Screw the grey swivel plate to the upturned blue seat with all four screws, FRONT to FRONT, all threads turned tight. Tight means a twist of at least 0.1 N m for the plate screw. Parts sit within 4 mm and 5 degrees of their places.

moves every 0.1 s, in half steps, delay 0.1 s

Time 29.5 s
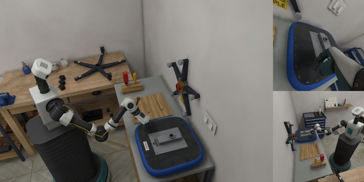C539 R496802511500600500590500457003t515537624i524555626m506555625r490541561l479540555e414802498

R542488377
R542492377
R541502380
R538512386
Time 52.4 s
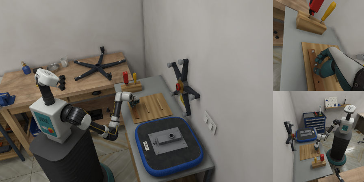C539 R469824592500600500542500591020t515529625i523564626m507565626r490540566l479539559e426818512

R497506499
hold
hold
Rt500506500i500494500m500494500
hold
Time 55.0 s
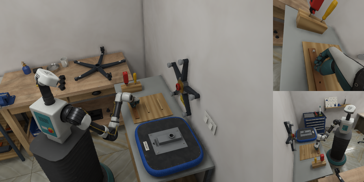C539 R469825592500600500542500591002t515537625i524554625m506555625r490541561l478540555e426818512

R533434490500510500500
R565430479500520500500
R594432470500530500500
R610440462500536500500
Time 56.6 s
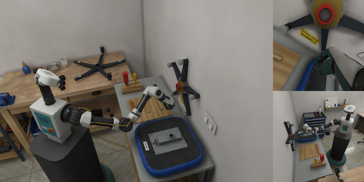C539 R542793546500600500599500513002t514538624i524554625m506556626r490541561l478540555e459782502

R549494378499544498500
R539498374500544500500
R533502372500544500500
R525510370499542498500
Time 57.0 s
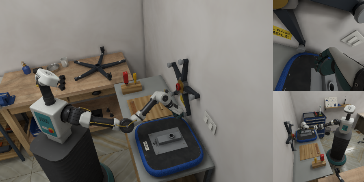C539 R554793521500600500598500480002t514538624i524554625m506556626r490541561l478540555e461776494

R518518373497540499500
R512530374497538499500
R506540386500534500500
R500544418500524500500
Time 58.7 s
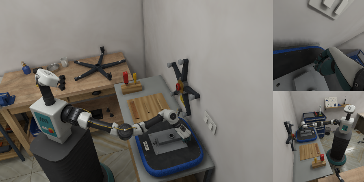C539 R560806483500600500582500442002t514538624i524554625m506556626r490541561l478540555e461770475

R493506499
hold
R493498499
hold
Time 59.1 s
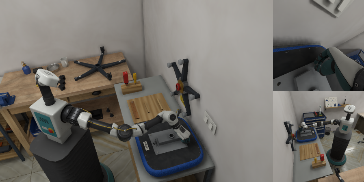C539 R560809483500600500582500442002t514538624i524554625m506556626r490541561l478540555e460770474

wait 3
R494496496
R495494494
R495494494
hold
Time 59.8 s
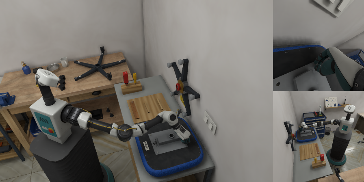C539 R560809482500600500582500442002t514538624i524554625m506556626r490541561l478540555e460770474

hold
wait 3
R491500500
R491502500
hold
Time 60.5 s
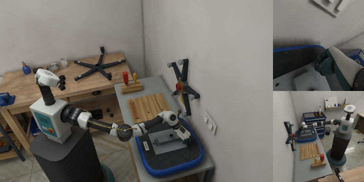C539 R560809482500600500582500442002t514538624i524554625m506556626r490541561l478540555e460770474

R493500499
hold
R493500499
hold
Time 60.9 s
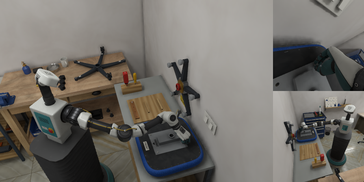C539 R560810482500600500582500442002t514538624i524554625m506556626r490541561l478540555e460770474

R493498499
hold
R493498499
R493498499
R493498499
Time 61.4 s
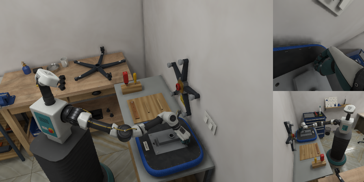C539 R560811482500600500582500442002t514538624i524554625m506556626r490541561l478540555e460771474

hold
R493498499
hold
R493498499
R493500499
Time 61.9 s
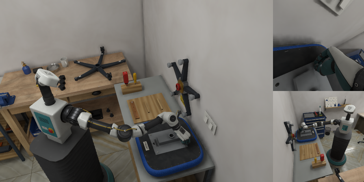C539 R560811482500600500582500442002t514538624i524554625m506556626r490541561l478540555e460771474

R492504497
hold
R493498499t501504499i499497500
hold
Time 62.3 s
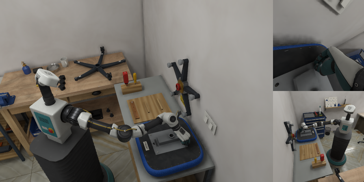C539 R560812482500600500582500442002t514538624i524554625m506556626r490541561l478540555e460771474

hold
hold
hold
hold
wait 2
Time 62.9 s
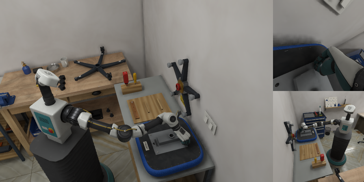C539 R560812482500600500582500442002t515538624i524554626m506556626r490541561l478540555e460771474

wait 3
Rt500503499i500498499m500498499
Rt500501500i500499500m500499500
Rt500498500i500502500m500502500
Rt500496500i500504500m500504500
Rt500493500i500508500m500507500r500500501
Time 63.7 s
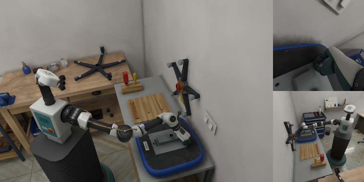C539 R560812482500600500582500442004t515537624i524555626m506557626r490541561l478540555e460771474

Ri500512499m500508499r500500502l500500502
Ri500511499m500505500r500499503l501499503
Ri500505499m500502500r500499503
Ri500499500l500499502
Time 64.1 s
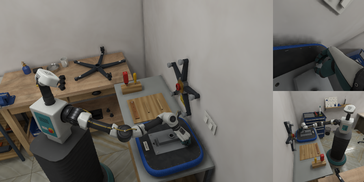C539 R560812482500600500582500442020t515530624i524566625m506565625r490541563l479540557e460771474

Rm500499500r500500502
R493488499i500498500l500500501
R493470499
R494446501i500499500
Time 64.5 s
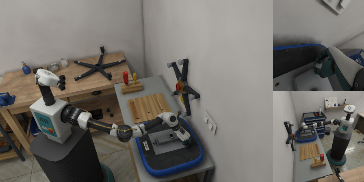C539 R560811482500600500582500442020t515530624i524565625m506564626r491540565l479539559e460771474

R491418504
R484406517497496499500
R471410545493490499500
R458434574490486498500
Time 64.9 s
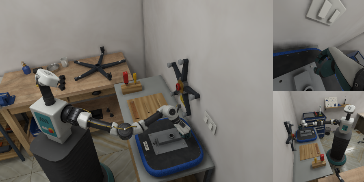C539 R559795485501600498583498444019t515530624i524564625m506564625r491540566l479539559e461766474

R448478599490480498500
R441516607490478498500
R436538607493480499500
R435542608494480501500
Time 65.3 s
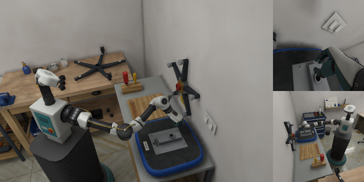C539 R549792505503600491590493456019t515530624i524564625m506564625r491540566l479539559e461768474

R436538605495480503500
R434532606495480503500
R429526606496480502500
R427524605498480501500
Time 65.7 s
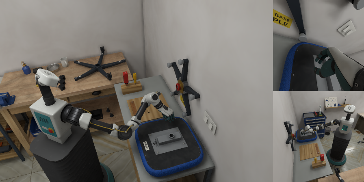C539 R536801527504599488595492470019t515530624i524564625m506564625r491540566l479539559e457784486

R425520601499480503500
R424516599499480503500
R422512600500480504500
R419510602502480504500
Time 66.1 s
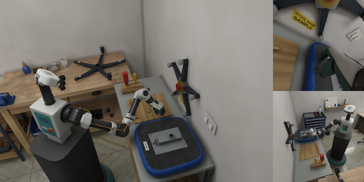C539 R520805549505599487598493484019t515530624i524564625m506564625r491540566l479539559e450797503

R419508598502480504500
R417508594502482504500
R414508593504482505500
R412508594504480505500
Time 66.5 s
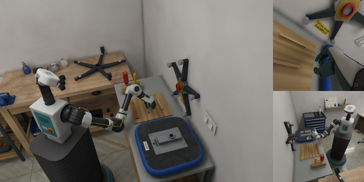C539 R503807570503599489600496498019t515530624i524564625m506564625r491540566l479539559e437805522

R412510590506480504500
R411514590506480504500
R409518587506482504500
R410522584508482503500
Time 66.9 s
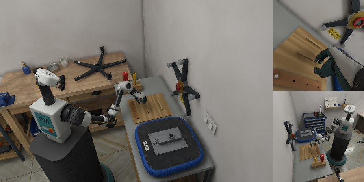C539 R485811589502600493599499512019t515530624i524564625m506564625r491540566l479539559e422809536

R410530580509482505500
R422536567508484503500
R445536547505490502500
R468530525504494503500
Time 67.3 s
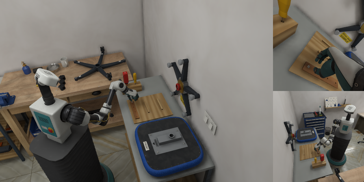C539 R468818605501600499597500523019t515530624i524564625m506564625r491540566l479539559e406811545

R485516510
hold
hold
hold
hold
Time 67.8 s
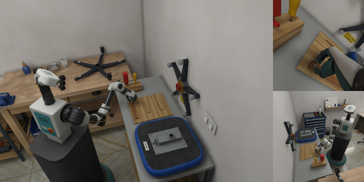C539 R465821607499600500597501525019t515530624i524564625m506564625r491540566l479539559e402813545

R499504498
R501512497
R501516497
R499512498
R497508499
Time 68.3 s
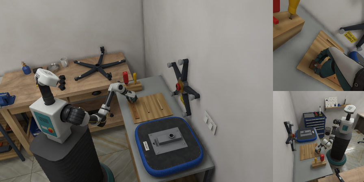C539 R466824607499600500597501525019t515530624i524564625m506564625r491540566l479539559e402813544

R497504499
hold
hold
R497496499
